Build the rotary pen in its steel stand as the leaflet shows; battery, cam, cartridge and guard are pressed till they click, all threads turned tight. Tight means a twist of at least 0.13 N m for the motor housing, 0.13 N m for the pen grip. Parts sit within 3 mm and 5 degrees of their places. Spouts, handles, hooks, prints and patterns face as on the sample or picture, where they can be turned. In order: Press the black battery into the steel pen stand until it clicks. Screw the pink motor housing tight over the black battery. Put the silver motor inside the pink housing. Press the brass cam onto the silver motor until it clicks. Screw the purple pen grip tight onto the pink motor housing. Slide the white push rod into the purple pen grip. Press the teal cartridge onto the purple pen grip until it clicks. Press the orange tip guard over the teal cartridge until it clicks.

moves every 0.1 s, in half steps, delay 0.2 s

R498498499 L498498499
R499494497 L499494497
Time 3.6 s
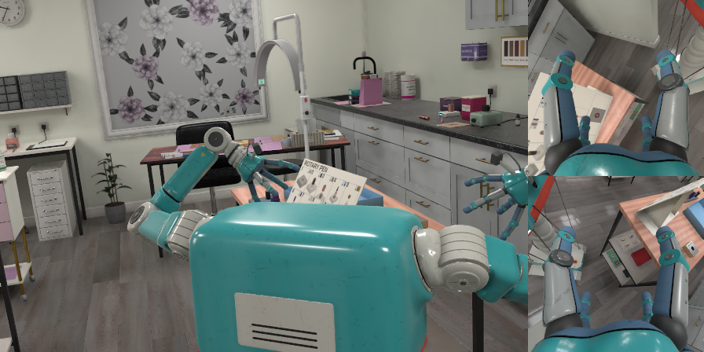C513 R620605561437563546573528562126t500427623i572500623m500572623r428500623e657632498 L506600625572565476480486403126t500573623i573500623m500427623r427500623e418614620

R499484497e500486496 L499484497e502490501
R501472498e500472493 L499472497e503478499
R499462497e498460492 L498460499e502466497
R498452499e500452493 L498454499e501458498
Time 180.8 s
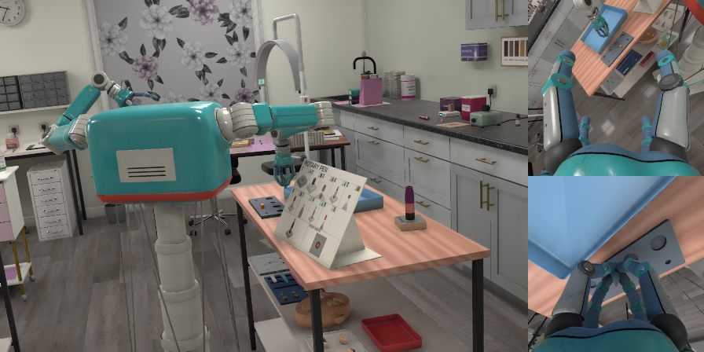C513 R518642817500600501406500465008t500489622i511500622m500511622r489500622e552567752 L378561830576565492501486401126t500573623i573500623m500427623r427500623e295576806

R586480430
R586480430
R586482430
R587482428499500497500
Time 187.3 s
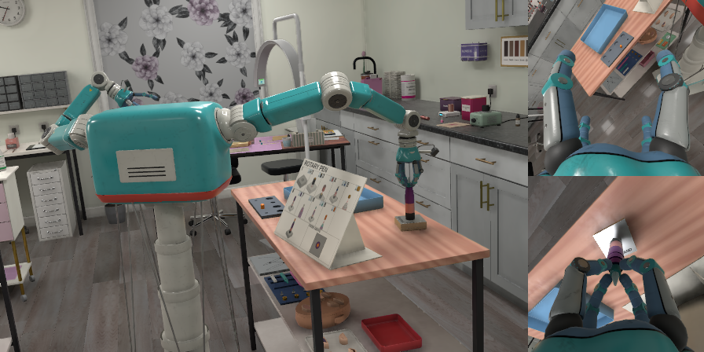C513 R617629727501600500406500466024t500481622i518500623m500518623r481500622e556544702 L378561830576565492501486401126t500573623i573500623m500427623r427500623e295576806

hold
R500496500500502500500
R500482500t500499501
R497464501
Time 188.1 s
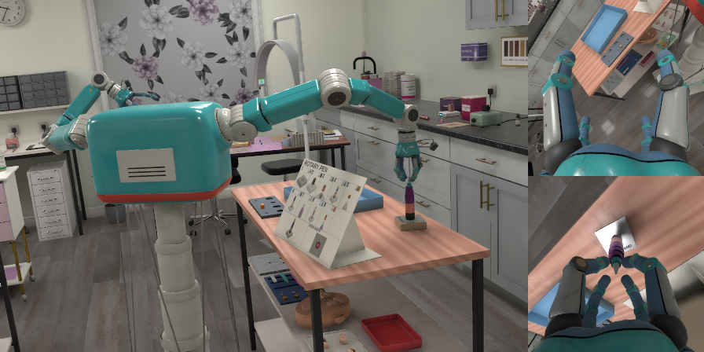C513 R615620729500600500406500466028t500479623i520500623m500520623r479500623e554538699 L378561830576565492501486401126t500573623i573500623m500427623r427500623e295576806

R427508576
R426516577
R424518576502498501500
R424518576
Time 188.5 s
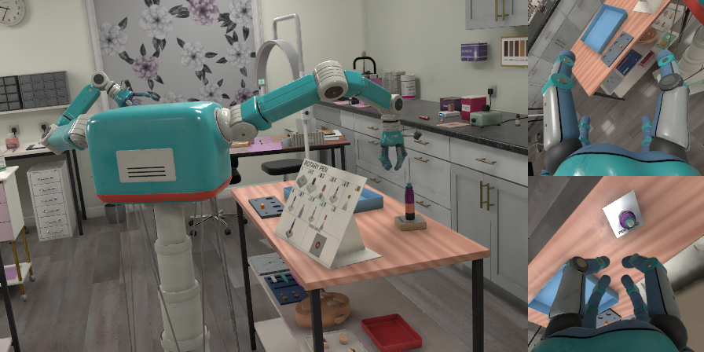C513 R602617743501600500406501466028t500479623i520500623m500520623r479500623e552535698 L378561830576565492501486401126t500573623i573500623m500427623r427500623e295576806

R424518576
R425518575t500501500i499500500m500499500r501500500
R424516572
R421518570499500502500t500501500
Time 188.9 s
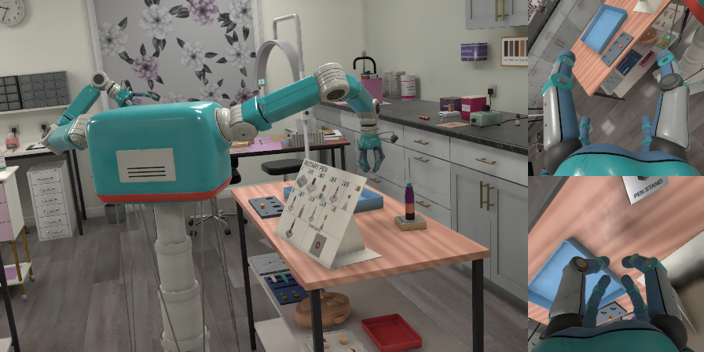C513 R586621759501600500406501465028t500479623i520500623m500520623r479500623e555538701 L378561830576565492501486401126t500573623i573500623m500427623r427500623e295576806

R417518568
R416518567
R415518564502498501500e512534548
R412518561
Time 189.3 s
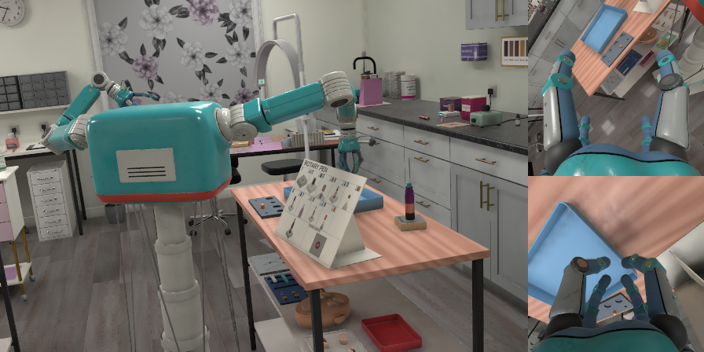C513 R569625775500600500406500465026t500480623i519500623m500519623r480500623e558546709 L378561830576565492501486401126t500573623i573500623m500427623r427500623e295576806

R410516557
R408518551
R407518550
R406518548
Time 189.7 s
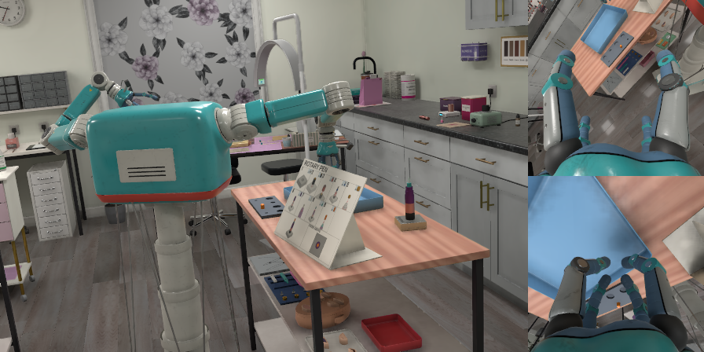C513 R550630788500600500406500465026t500480623i519500623m500519623r480500623e560554721 L378561830576565492501486401126t500573623i573500623m500427623r427500623e295576806

R402516543
R400516537
R400516535499498502500
R401518533e475534576
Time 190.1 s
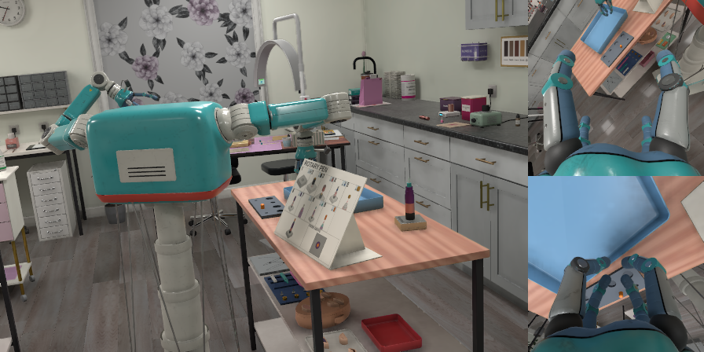C513 R530634798500600501406501465026t500480623i519500623m500519623r480500623e558564735 L378561830576565492501486401126t500573623i573500623m500427623r427500623e295576806

R399518532
R397518531
R400520530
R405528529
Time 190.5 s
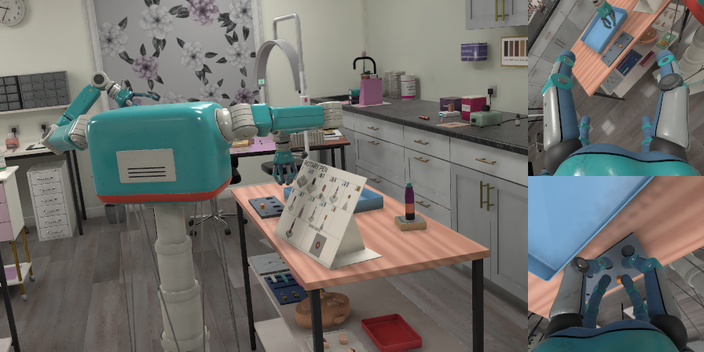C513 R511638805500600500407500464026t500480623i519500623m500519623r480500623e554569748 L378561830576565492501486401126t500573623i573500623m500427623r427500623e295576806

R427550523
R454570515
R479566504
R494544499
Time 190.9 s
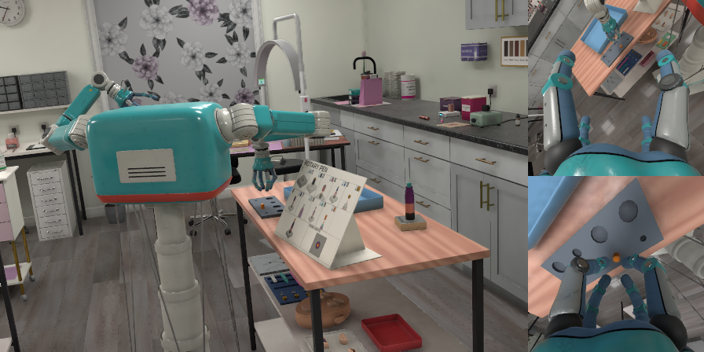C513 R490647811500600500407500464026t500480623i519500623m500519623r480500623e542582763 L378561830576565492501486401126t500573623i573500623m500427623r427500623e295576806

R499520497
hold
hold
hold
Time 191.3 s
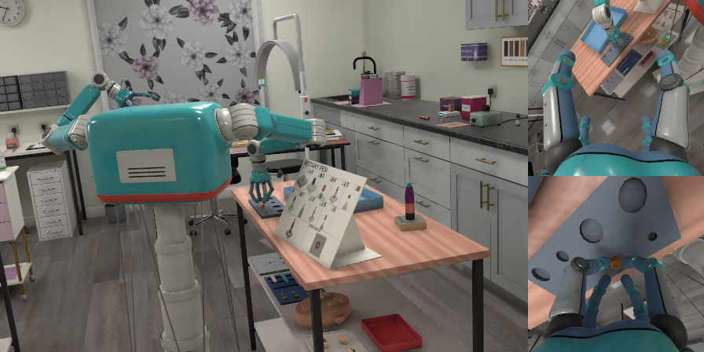C513 R489656812500600500407500464026t500480623i519500623m500519623r480500623e541585764 L378561830576565492501486401126t500573623i573500623m500427623r427500623e295576806

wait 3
R500498500e500482507
Re499468513
Re499466513
hold
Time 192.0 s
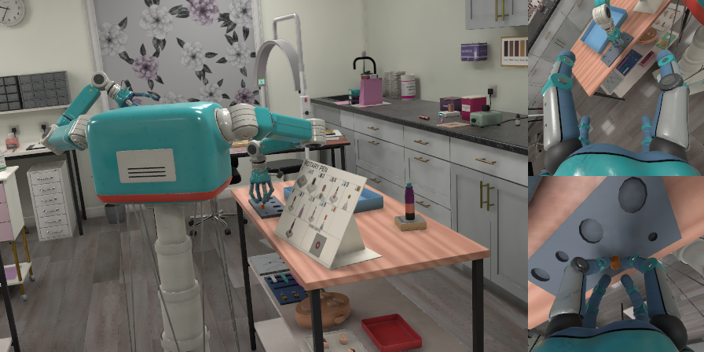C513 R489656812500600500407500464026t500480623i519500623m500519623r480500623e541582765 L378561830576565492501486401126t500573623i573500623m500427623r427500623e295576806

hold
hold
R499506497
R498518499t500505500i496500500m500496500r504500500
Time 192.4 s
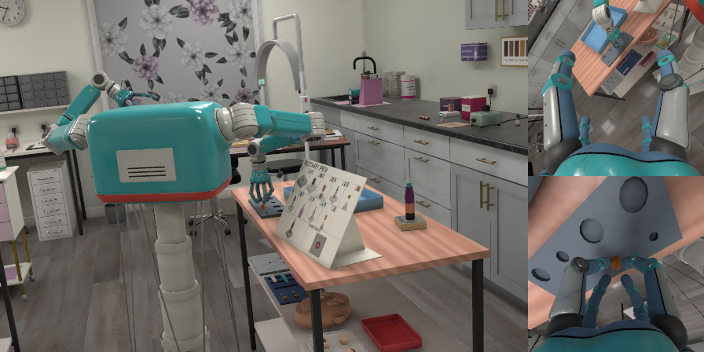C513 R489656812500600500407500464026t500480623i519500623m500519623r480500623e540580766 L378561830576565492501486401126t500573623i573500623m500427623r427500623e295576806

R498524499i495500500r505500500
R498520499t500506500m500495500r505500500
R499512497t500506500i495500500m500495500r505500500
Ri495500500m500495500r505500500
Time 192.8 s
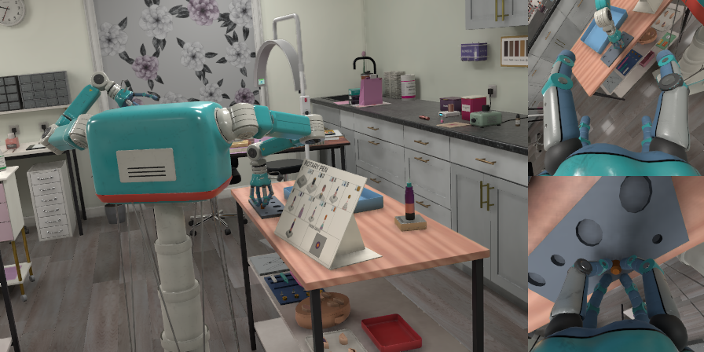C513 R489660812500600500407500464019t500484623i516500623m500516623r483500623e540582766 L378561830576565492501486401126t500573623i573500623m500427623r427500623e295576806

Rt500501499i499500499m500499499r502500499
Rt500512492i484500490m500483490r517500490
Rt500522485i472500479m500471478r529500478
Rt500525481i467500472m500466471r534500471
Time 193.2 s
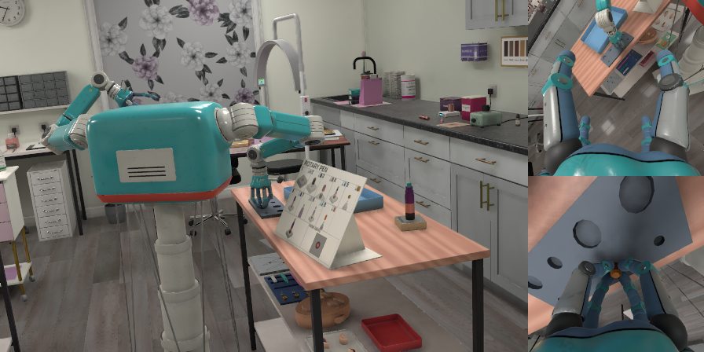C513 R489661812500600500407500464011t500488623i512500622m500513622r488500623e539583766 L378561830576565492501486401126t500573623i573500623m500427623r427500623e295576806

R498494499t500528477i464500466m500463465r537500465
R498482499i464500466m500463465r537500465
R504464498
R527446490m500463464
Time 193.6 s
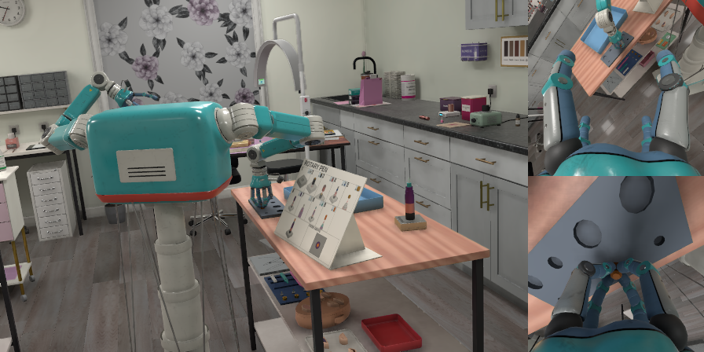C513 R488660812500600500407500464008t500490622i511500621m500512621r489500622e540582766 L378561830576565492501486401126t500573623i573500623m500427623r427500623e295576806

R549436482
R575446474
R591462469
R599472464e546456427
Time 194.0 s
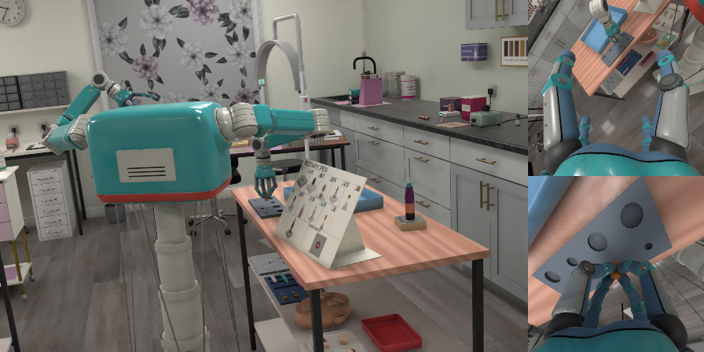C513 R498649809500600501407500464008t500490622i511500621m500512621r489500622e547574759 L378561830576565492501486401126t500573623i573500623m500427623r427500623e295576806

R599474467e537456431
R599472467
R599472464
R598474462
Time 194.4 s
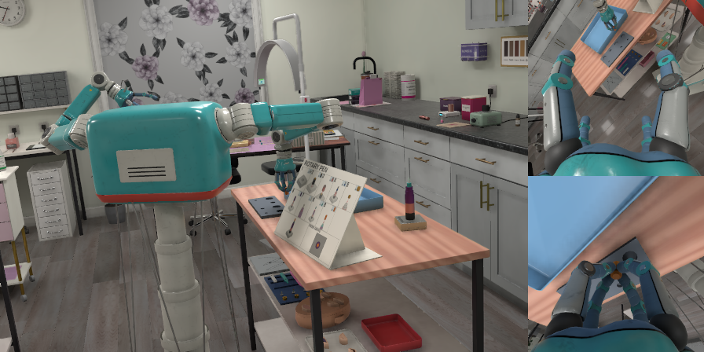C513 R520643802500600500407500464008t500490622i511500621m500512621r489500622e555565743 L378561830576565492501486401126t500573623i573500623m500427623r427500623e295575806

R596474461
R594472457
R594470452
R592472449501500498500
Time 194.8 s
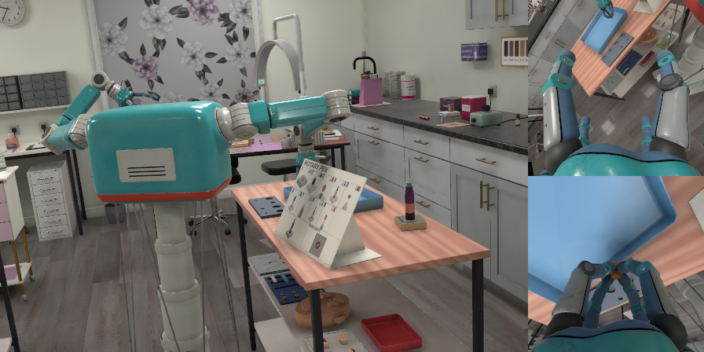C513 R538639794500600500407500464008t500490622i511500621m500512621r489500622e559559732 L378561830576565492501486401126t500573623i573500623m500427623r427500623e295576806

R589472445
R587472441
R586472438
R585472436
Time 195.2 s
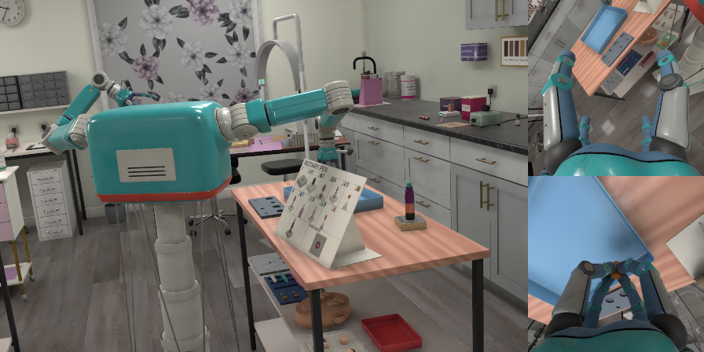C513 R560632782500600500407500464008t500490622i511500621m500511621r489500622e559549715 L378561830576565492501486401126t500573623i573500623m500427623r427500623e295576806

R582472434
R578472432
R577472429
R575472425
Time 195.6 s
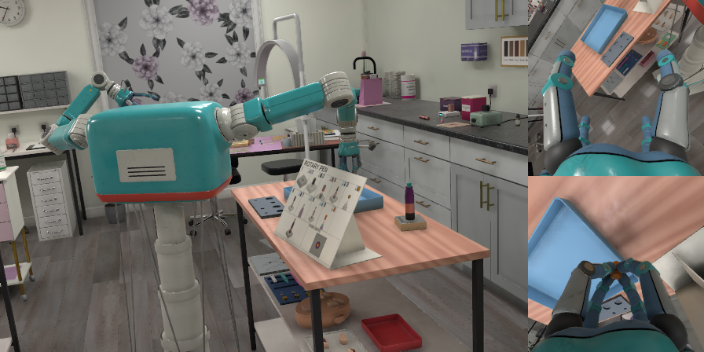C513 R577627768500600501407500464008t500490622i511500621m500511621r489500622e556542705 L378561830576565492501486401126t500573623i573500623m500427623r427500623e295576806

R573472424
R573472424
R573474424
R573474424499500497500
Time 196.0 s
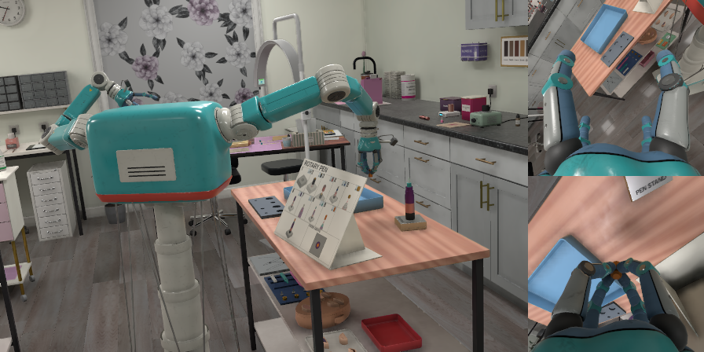C513 R593621752499600501407500464008t500490622i511500621m500511621r489500622e554537699 L378561830576565492501486401126t500573623i573500623m500427623r427500623e295576806

R571474423
R571474423
R566480429
R549490450
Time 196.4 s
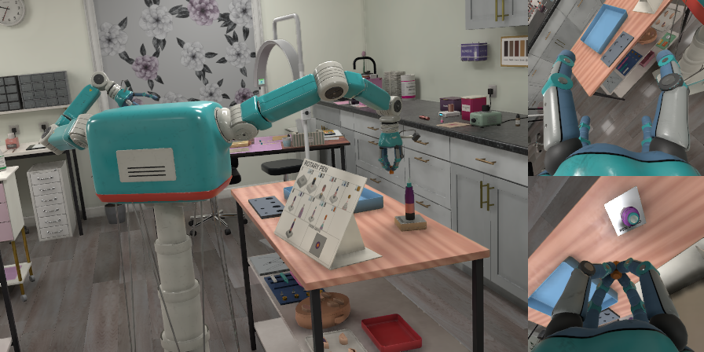C513 R609616735500600501407500464008t500490622i511500621m500511621r489500622e553536697 L378561830576565492501486401126t500573623i573500623m500427623r427500623e295576806

R530498467
R514500483
hold
hold
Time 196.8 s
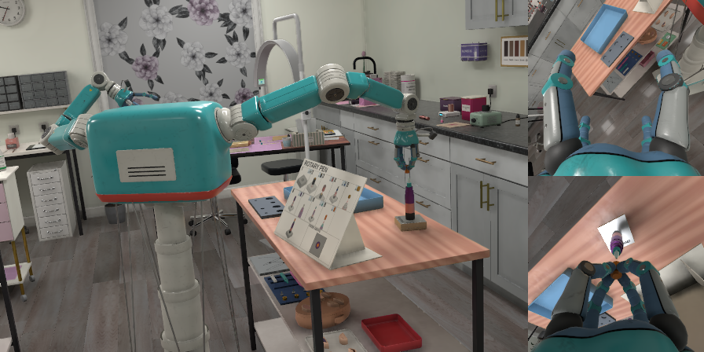C513 R616615728500600501407500464008t500490622i511500621m500511621r489500622e554537698 L378561830576565492501486401126t500573623i573500623m500427623r427500623e295576806

hold
hold
R503502499
R503506499
R503510499
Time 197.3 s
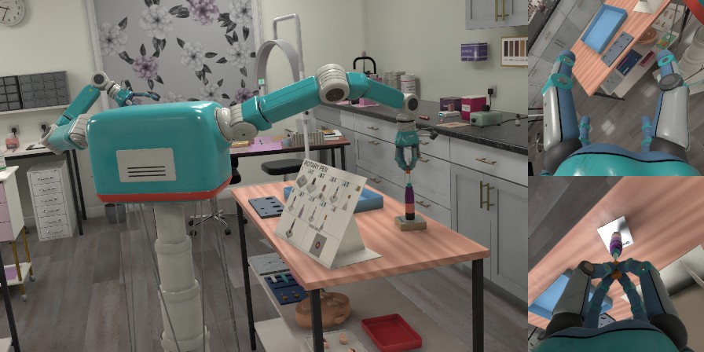C513 R616616728500600500407500464008t500490622i511500621m500511621r489500622e554538698 L378561830576565492501486401126t500573623i573500623m500427623r427500623e295575806

R501512498
R499514497
R498514499
R500514500
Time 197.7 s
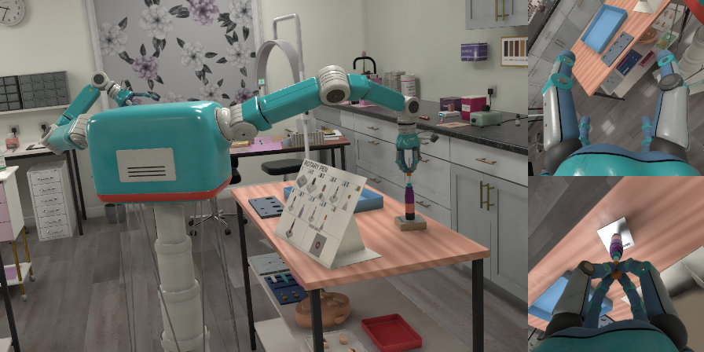C513 R617618727500600500407500464008t500490622i511500621m500511621r489500622e554539699 L378561830576565492501486401126t500573623i573500623m500427623r427500623e295576806

R500516500
R501514498
R499512497
R498506499
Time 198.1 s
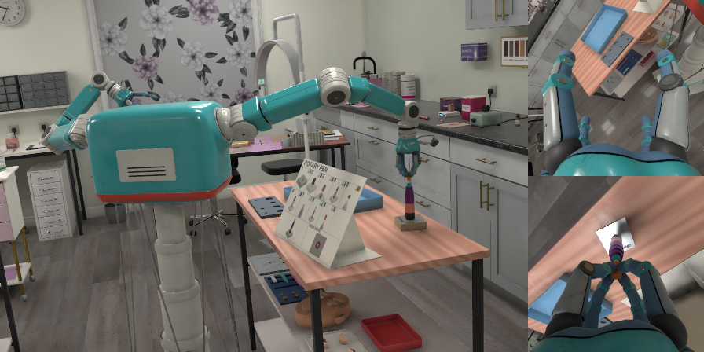C513 R617622728500600500407500464008t500490622i511500621m500511621r489500622e555541700 L378561830576565492501486401126t500573623i573500623m500427623r427500623e295576806

hold
Ri465500467r537500464
R501498498
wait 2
R498504499
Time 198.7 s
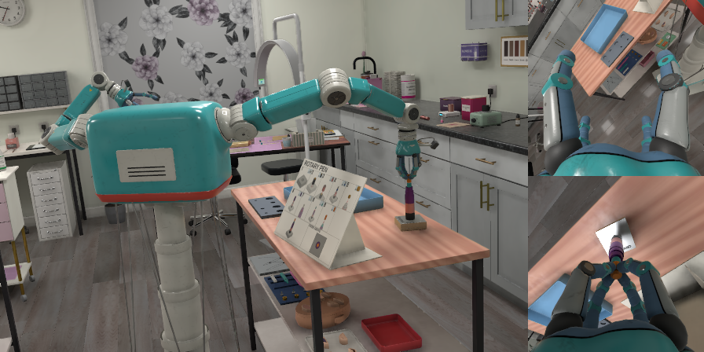C513 R617623728500600501407500464008t500490622i511500621m500511621r489500621e555541700 L378561830576565492501486401126t500573623i573500623m500427623r427500623e295576806

R498508499
R498512499
R498516499
R498520499499498502500
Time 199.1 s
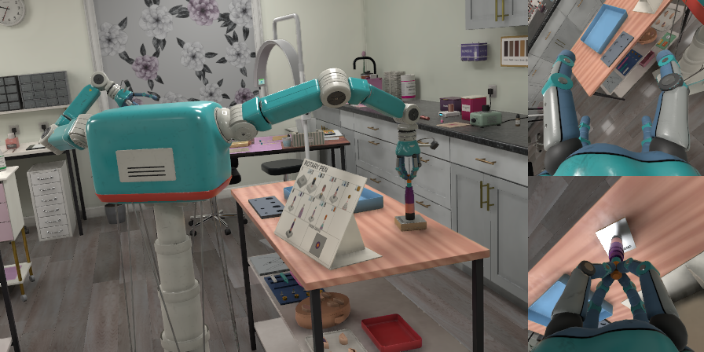C513 R617624728501600501407501464008t500490622i511500621m500511621r489500621e555541700 L378561830576565492501486401126t500573623i573500623m500427623r427500623e295575806

R497524501
R497528498
R497530498i464500466m500463466
R497530498
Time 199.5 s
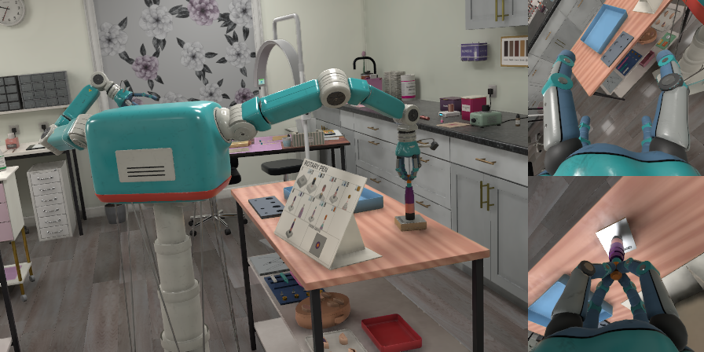C513 R617624728501600501407502464008t500490622i511500621m500511621r489500621e556542701 L377561830576565492501486401126t500573623i573500623m500427623r427500623e294576805

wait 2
R498524499
R498518499
R498512499
R498504499
R498498499
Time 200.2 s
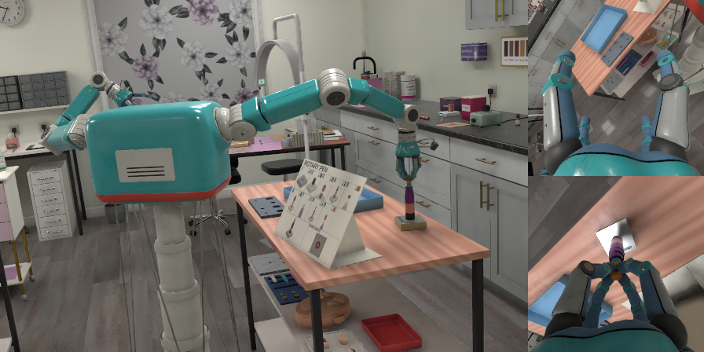C513 R617624728501600501407501464008t500490621i511500621m500511621r489500621e556542701 L377561830576565492501486401126t500573623i573500623m500427623r427500623e294576805

R498494499
R498494499
hold
R499494497
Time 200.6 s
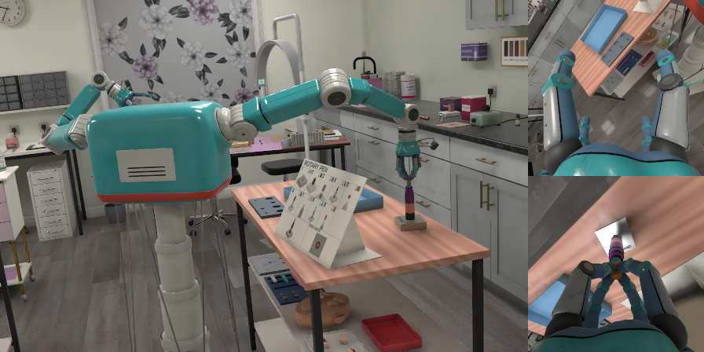C513 R617624728500600500407500463008t500490621i511500621m500511621r489500621e555541700 L378561830576565492501486401126t500573623i573500623m500427623r427500623e295576806

hold
Rt500522484i470500476m500469475r530500475
R499494497500502500500t500508496i488500494m500488494r512500494
Rt500499500i501500500m500501500r499500500
R498496499500502500500t500498500i502500500m500502500r499500500
Rt500497499i503500499m500503499r498500499
Rt500497499i503500499m500503499r497500499
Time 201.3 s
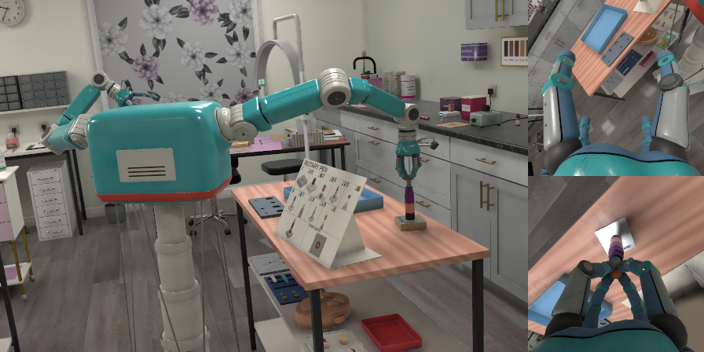C513 R616623728500600500407500464013t500487622i513500622m500514622r487500622e555541700 L378561830576565492501486401126t500573623i573500623m500427623r427500623e295575806

Rt500494500i506500500m500505500r494500500
Rt500495501i505500501m500505501r494500501
R500496500i504500502m500504502
R500490500t500498501i503500501r498500501
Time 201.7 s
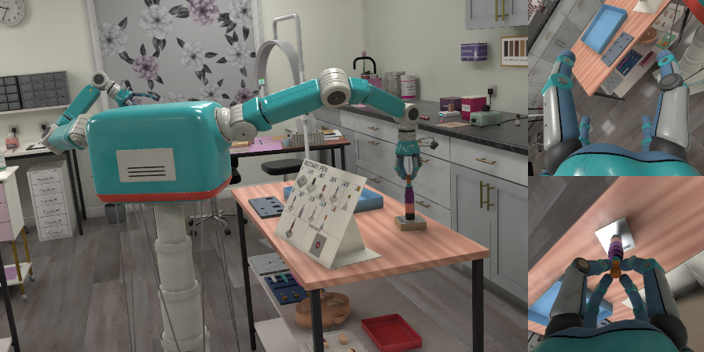C513 R616623728500600500407500465021t500483622i517500621m500517621r483500622e555541700 L378561830576565492501486401126t500573623i573500623m500427623r427500623e295575806

R499482497499500497500t500493501i507500501m500507501r494500501
R497468498501500489500t500488500i512500500m500512500r488500500
R497454498503500479500t500489500r489500500
R492442498503500470500i507500500
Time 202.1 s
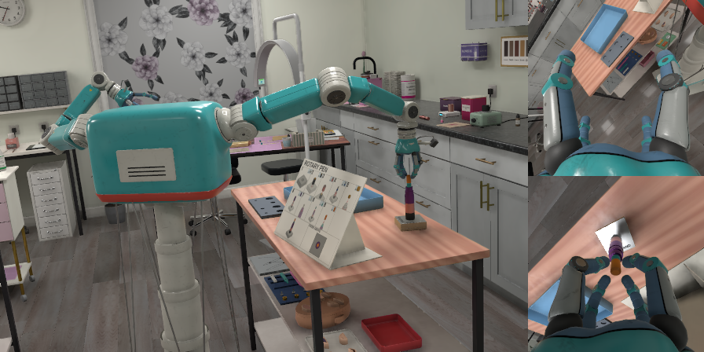C513 R616620728503600500407503464036t500475623i524500623m500524623r476500623e554538698 L378561830576565492501486401126t500573623i573500623m500427623r427500623e295576806

R488440498504500465500
R485444498503500463500
R485452498502500464500
R488466500504500472500
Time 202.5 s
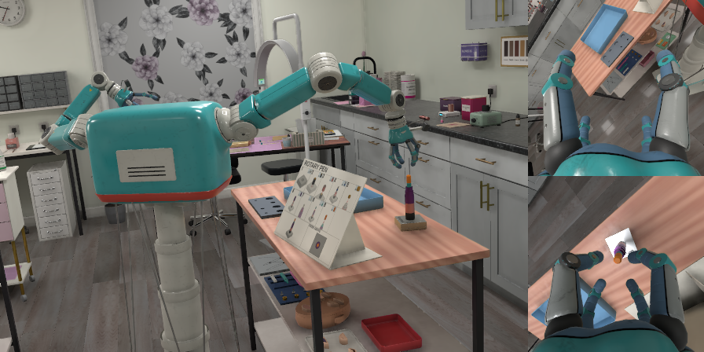C513 R615608727528596502410527465050t500468623i531500623m500532623r469500623e545525690 L378561830576565492501486401126t500573623i573500623m500427623r427500623e295575806

R491480500504500481500
hold
hold
R501498498
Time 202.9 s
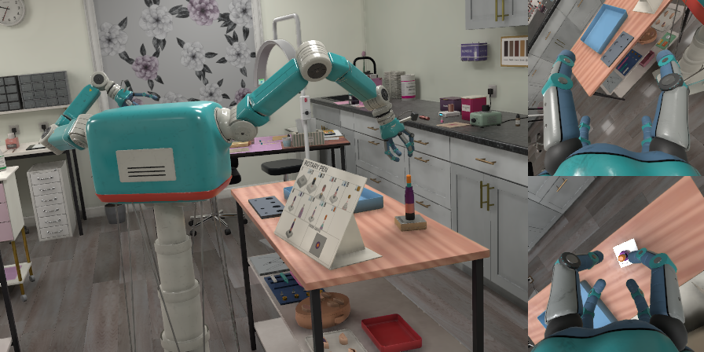C513 R613603727542591504416541465050t500468623i531500623m500532623r468500623e540518688 L378561830576565492501486401126t500573623i573500623m500427623r427500623e295575806

hold
hold
hold
hold
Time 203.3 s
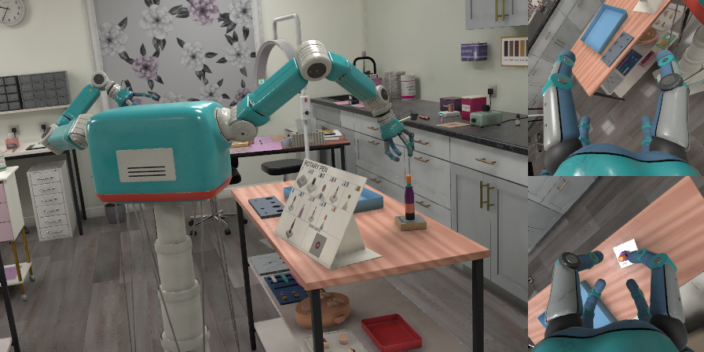C513 R613603727542591504415540465050t500468623i531500623m500532623r468500623e540519688 L378561830576565492501486401126t500573623i573500623m500427623r427500623e295576806

R500498500
hold
hold
hold
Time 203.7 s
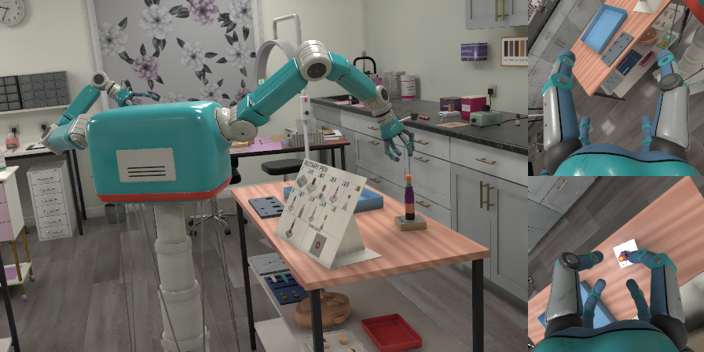C513 R614603727542591504415540465050t500468623i531500623m500532623r468500623e540519688 L378561830576565492501486401126t500573623i573500623m500427623r427500623e295576806

hold
hold
hold
hold
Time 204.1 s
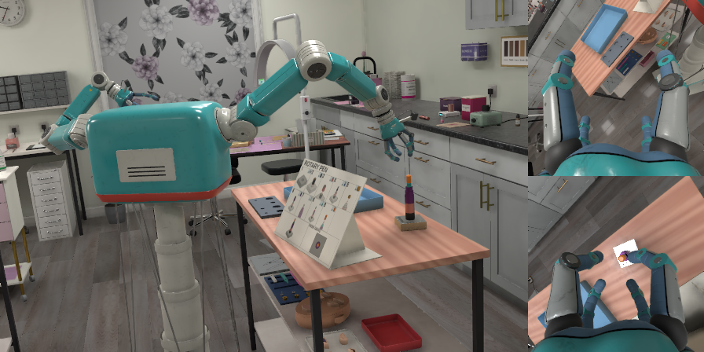C513 R614603727542591504415540465050t500468623i531500623m500532623r468500623e540519688 L378561830576565492501486401126t500573623i573500623m500427623r427500623e295576806

done
